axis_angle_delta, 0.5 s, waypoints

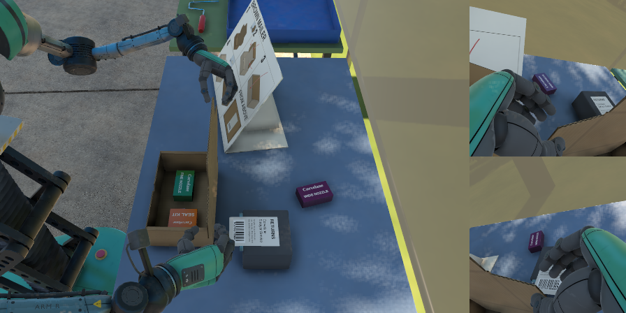R 616 -101 210, -17 85 -49, 98 19 -1, 28, tips 15 25 124, 21 68 125, 4 68 126, -13 69 122, -28 71 109. L 545 286 208, 14 -85 -50, -99 -16 0, 28, tips 15 -25 125, 21 -68 126, 4 -68 125, -12 -69 122, -28 -71 109. Base. Camera 746 -467 876, -13 64 -76, 98 20 0

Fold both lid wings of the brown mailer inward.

right position: -0.4 1.1 -0.6; rotation: -0.71 -0.27 0.64 0.1; gripper: 2.8; thumb: 0.0 0.0 0.0; index: 0.0 -0.1 0.1; little: 0.0 0.0 0.0
left position: 0.2 -1.2 -0.7; gripper: 2.8; ring: 0.0 0.0 0.0; little: 0.0 -0.1 0.0
base: 0.0 0.0 0.0
